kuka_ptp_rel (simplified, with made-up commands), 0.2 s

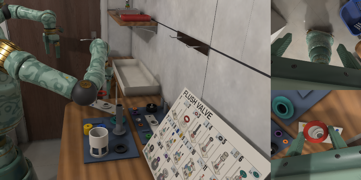R joints 56 61 -38 117 134 -143 69, 421 -337 125, -1 -1 -100, -53 85 0, 57. L joints 122 38 -106 108 -104 101 -145, 456 161 201, 0 0 -100, 0 -100 0, 110. Torso joints 316. Base. Camera -232 -1150 594, 68 61 -40, 68 -73 3

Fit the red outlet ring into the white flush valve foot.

R: PTP_REL {A1 7.16, A2 -4.91, A3 -6.55, A4 -6.12, A5 -1.33, A6 0.50, A7 -6.49}
R: GRIP(53.7)
L: PTP_REL {A1 -0.16, A2 -0.05, A3 -0.05, A4 -0.03, A5 -0.06, A6 -0.12, A7 0.07}
SET_torso({t1 1.0})
